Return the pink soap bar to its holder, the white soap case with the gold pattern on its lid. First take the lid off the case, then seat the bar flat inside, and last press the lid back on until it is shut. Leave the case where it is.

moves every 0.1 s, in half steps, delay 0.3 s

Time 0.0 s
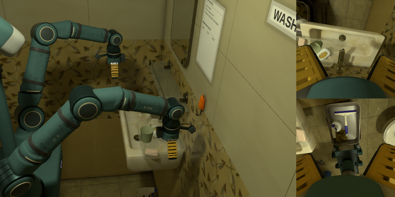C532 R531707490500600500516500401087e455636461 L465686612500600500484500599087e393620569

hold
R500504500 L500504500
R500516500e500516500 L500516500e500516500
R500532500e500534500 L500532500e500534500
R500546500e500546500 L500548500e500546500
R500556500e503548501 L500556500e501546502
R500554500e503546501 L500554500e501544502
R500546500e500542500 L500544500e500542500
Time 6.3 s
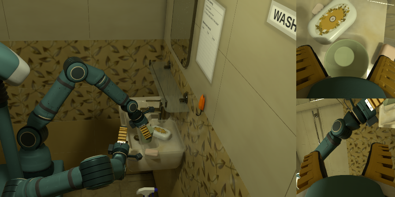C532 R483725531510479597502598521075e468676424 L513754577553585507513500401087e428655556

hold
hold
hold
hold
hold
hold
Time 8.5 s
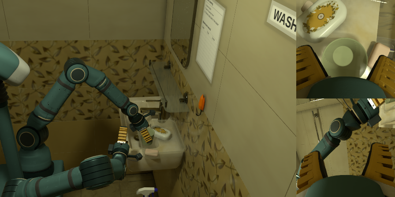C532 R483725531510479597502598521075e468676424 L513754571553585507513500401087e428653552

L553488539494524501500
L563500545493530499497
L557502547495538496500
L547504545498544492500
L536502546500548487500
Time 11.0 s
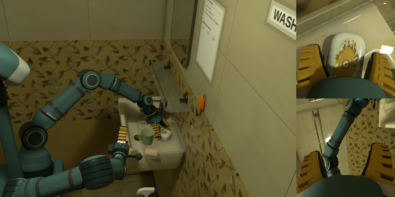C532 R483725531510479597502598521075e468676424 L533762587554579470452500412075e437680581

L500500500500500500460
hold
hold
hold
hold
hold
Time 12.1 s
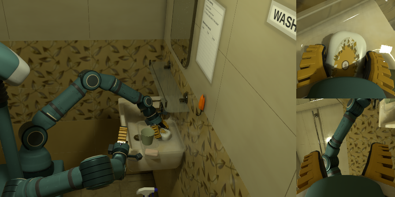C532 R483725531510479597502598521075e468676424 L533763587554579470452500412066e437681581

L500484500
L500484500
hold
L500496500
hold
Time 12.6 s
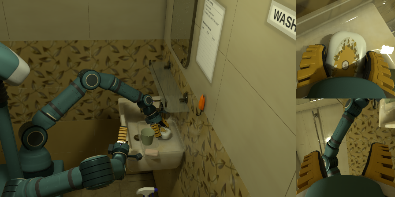C532 R483725531510479597502598521075e468676424 L533760587554579470452500412066e437679580

hold
L507482501494494497500
L514466501486488496500
L510456501479486500500
L497458499472486506500
L477462503465488515500
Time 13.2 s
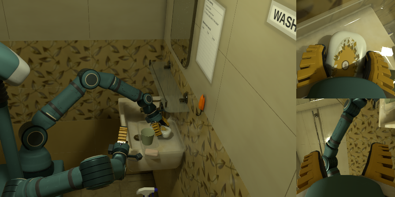C532 R484725531510479597502598521075e468676424 L534757588556577469454498411066e436679580

L460464506460488519500
L452464512456490519500
L448464517452490517500
L447464520451490515500
R501500506 L449464519450490513500
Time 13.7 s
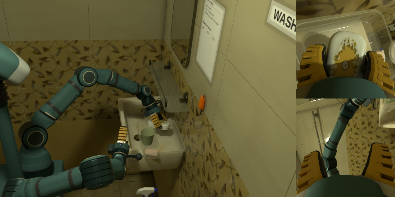C532 R483725531510479597502598521075e468676424 L528746589552571452469464412066e432676583

R503502535 L449462519450490513500
R506504570 L448464521450490513500
R507506596 L448464521450490513500
R508506607 L448462521450490513500
R507506614 L450462520450490513500
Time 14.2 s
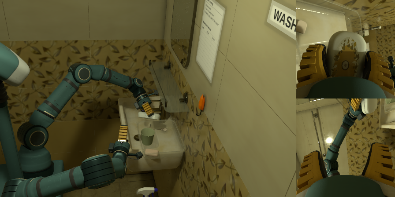C532 R484725538510479597502598521075e471678429 L515736594550552430483427434066e424676589

R508508616e515540587 L451464519452492512500
R509508618e512542589 L453466518456492510500
R510506611e504540587 L463472515465494510500
R508504603 L477484508478496505500
R506506587
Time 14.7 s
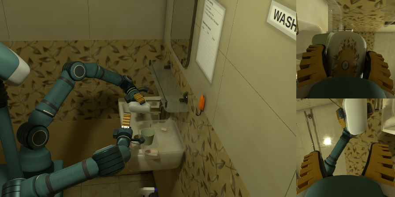C532 R486727565510479597502598521075e475686447 L503728599552527419497406466066e417676593

R505504552
hold
R500500500
hold
R499500503
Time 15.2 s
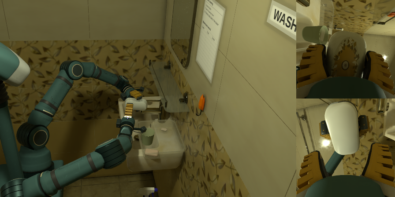C532 R488728585510479597502598521075e475694466 L499725600553518417500402479066e414676595

R500496513
R503494526
R504492537
R503492539
R502492538 L500498500
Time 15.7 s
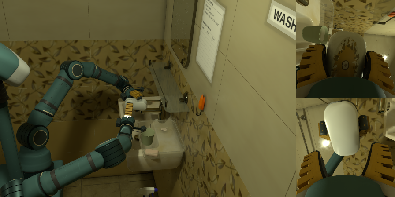C532 R488727588510479597502598521075e474695468 L499725600553518417500402479066e414676595

R503494530
R502496524
R501496515
R500496509
hold
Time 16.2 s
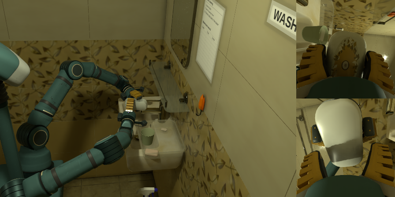C532 R489726596510479597502598521075e472697475 L499725600553518417500402479066e414676595

hold
R500502500500500500460
hold
hold
hold
hold
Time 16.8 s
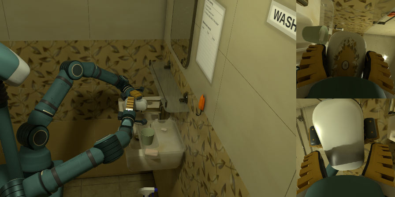C532 R489725598510479597502598521075e472697476 L499725600553518417500402479066e414676595

hold
hold
hold
hold
hold
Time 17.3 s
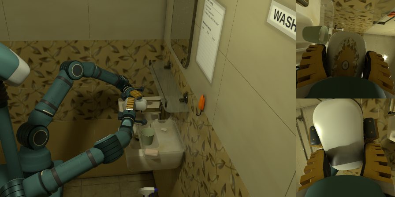C532 R489725598510479597502598521060e472697476 L499725600553518417500402479066e414676595

L500500504
L500498509
R500500500 L500498513
L500498513
L501498515
L501496515
L502496512
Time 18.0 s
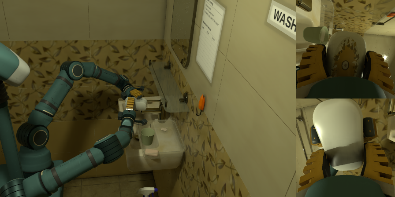C532 R489725598510479597502598521059e472697476 L499724602553518417500402479066e414676595

L501496511
hold
hold
L500500500
hold
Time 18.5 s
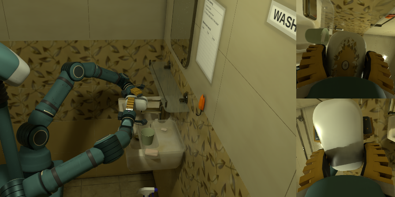C532 R489725598510479597502598521059e472697476 L499723605553518417500402479066e415678596

L501500506501500502500
L502498529505498502500
L500498555510498501500
L493504572521496500500
L489512576530496500500
L487516573538494500500
L486520571542492502500
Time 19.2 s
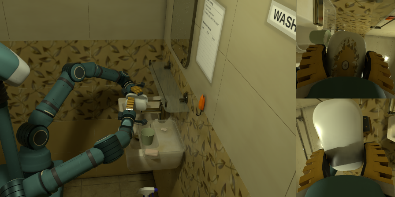C532 R489725598510479597502598521059e472697476 L499723613554523419502403474066e416682598

L484522572544492501500
L483522570542494502500
L483522570544492501500
L483522570544492501500
L486526571544492501500
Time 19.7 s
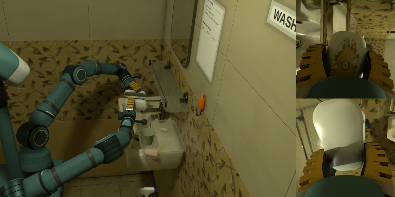C532 R489725598510479597502598521059e472697476 L496727630558546432504416446066e416684599

L490536574542492502500
L496550577544492501500
L502558579544492501500
L505566581544492501500
L508568582544492501500
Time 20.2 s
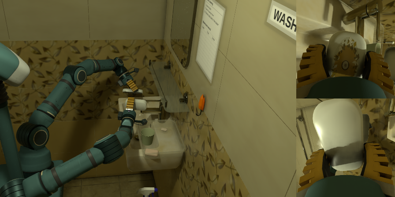C532 R489725598510479597502598521059e472697476 L492736651560570461509445417066e417687601

L506570583544492501500
L508568582544492501500
L507562576539492501500
L505552563532494501500
L504530537521496500500
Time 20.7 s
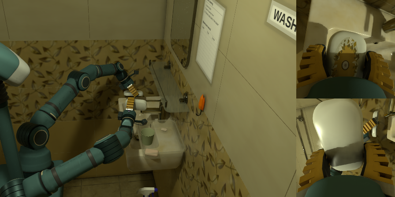C532 R489725598510479597502598521059e472697476 L494752672561579494515481403066e421699604

L503512514
hold
hold
L501512502
L504520503
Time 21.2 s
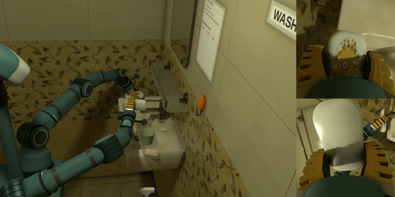C532 R489725598510479597502598521059e472697476 L495761682560579511518500402066e423706606

L504528503
L504528503
L501522502
L501516502
L501508502
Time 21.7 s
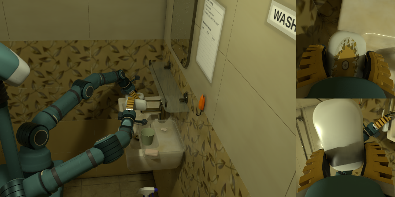C532 R489725598510479597502598521059e472697476 L495765683560579511519500402066e423711606

hold
hold
L500504500
L500504500500500500510
L500502500500500500507
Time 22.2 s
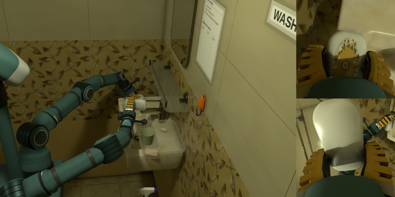C532 R489725597510479597502598521059e472697476 L496767683560579511519500402066e424713606

L500500500
hold
L500496500
L498482501
L497464499
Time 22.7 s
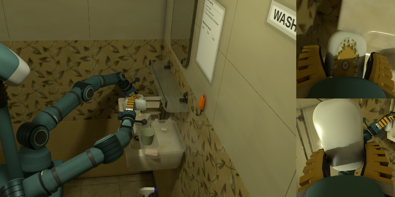C532 R489725598510479597502598521059e472697476 L496768683560579511519500402077e424712606

L497454499
L496456497
L497474499
hold
L500500500
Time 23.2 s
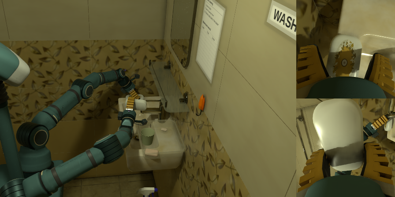C532 R489725598510479597502598521059e472697476 L495759683560579512519500402078e423707606

hold
L501496497497500499497
L499484482488502499500
L496470463478504498500
L495454448469504497500
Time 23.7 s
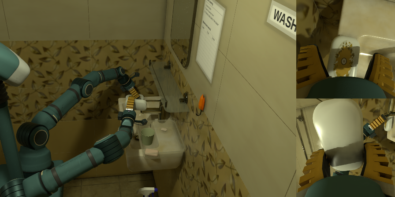C532 R489725598510479597502598521059e472697476 L495758683561579511519499402078e423706606

L494448439462506498500
L494446435458508498500
L493446433460508497497
L492446434460508497500
L493446433458508498500
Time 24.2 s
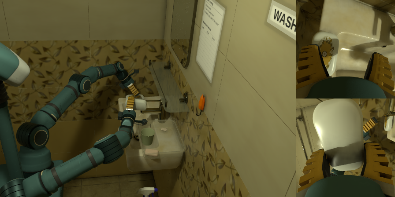C532 R489725598510479597502598521059e472697476 L494747670562577487514473405076e420699604

L494450435458508498500
L499454435460508497500
L504460432460508497500
L512468430458508498497
L518474429458506498500
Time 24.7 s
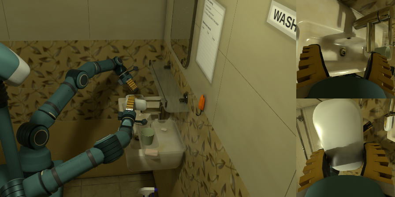C532 R489725598510479597502598521059e472697476 L492735655562567460508444418074e418692603

L521478430460506497500
L521480430460508497500
L520480428460508497500
L522480427460508497500
L521478430461506496500
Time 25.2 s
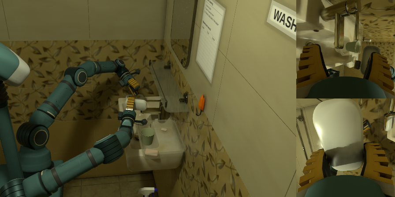C532 R489725598510479597502598521059e472697476 L496727637561547436503418442073e417688602

L519484430464506497500e495490498
L514490433470506498500e492488498
L506496440481504499500
L502502449490502499500
L498502471
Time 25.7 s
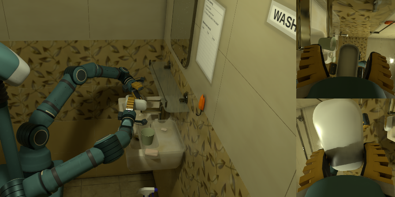C532 R489725598510479597502598521059e472697476 L501722618557521421498404473072e417685600

hold
hold
hold
L500504487
L498506476
L496506468
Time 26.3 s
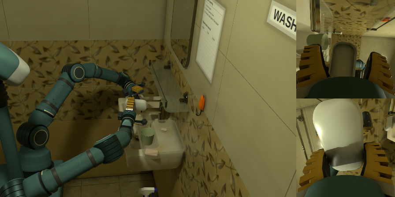C532 R489725598510479597502598521059e472697476 L501722610556515419497402479072e415682599

L496506468
L496506472
L498504480
L499502489
hold
